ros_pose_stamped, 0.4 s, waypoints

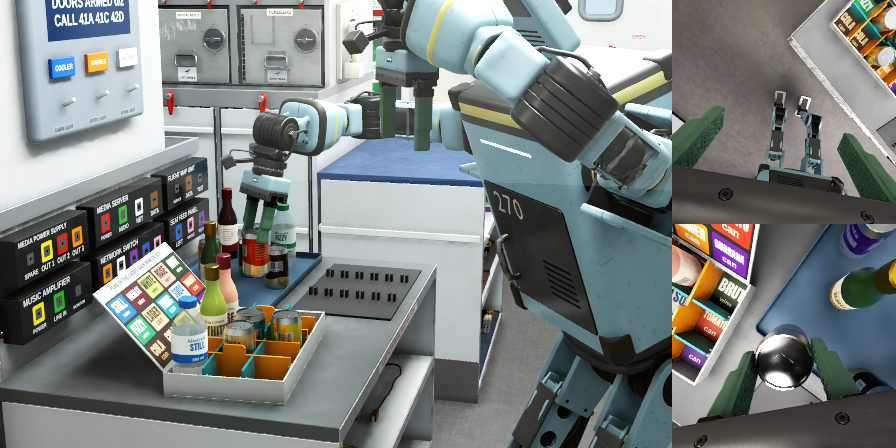R 485 -386 163, 25 7 -97, 26 -97 0, 51. L 401 163 435, 0 0 -100, 0 -100 0, 110. Base. Camera 916 1370 639, -31 -92 -25, -95 32 0
right_pose: {position: {x: 0.4854, y: -0.3862, z: 0.1629}, orientation: {x: -0.983, y: -0.131, z: -0.129, w: 0.020}}
right_gripper: {position: 0.0514}
left_pose: {position: {x: 0.4006, y: 0.1628, z: 0.4354}, orientation: {x: 1.000, y: 0.001, z: 0.002, w: 0.001}}
left_gripper: {position: 0.1100}
base: {forward: 0.0000, left: 0.0000, turn_left: 0.000}

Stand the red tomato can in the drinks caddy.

right_pose: {position: {x: 0.4947, y: -0.2446, z: 0.1814}, orientation: {x: -0.982, y: -0.135, z: -0.129, w: 0.020}}
right_gripper: {position: 0.0464}
left_pose: {position: {x: 0.4006, y: 0.1632, z: 0.4350}, orientation: {x: 1.000, y: 0.001, z: 0.002, w: 0.001}}
